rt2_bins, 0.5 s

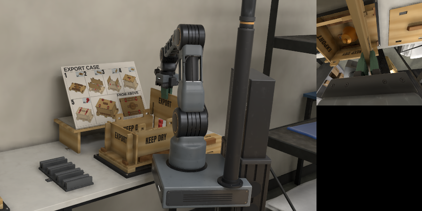R 87 -392 286, 1 1 -100, -86 -51 -1, 9. Base. Camera 405 1455 748, -15 -95 -26, -99 14 5

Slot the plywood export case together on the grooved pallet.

0 128 128 87 128 128 128 255 128 128 128
